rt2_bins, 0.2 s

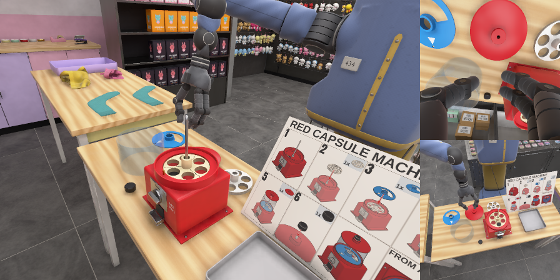R 678 -274 915, 29 7 -95, -23 97 0, 36, tips 0 -30 177, 15 29 178, -15 29 178. Camera 1028 379 1243, -50 -72 -48, -84 55 4

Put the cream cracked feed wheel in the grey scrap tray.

0 134 164 140 130 127 122 194 128 128 128 128 128 128 128 128 128
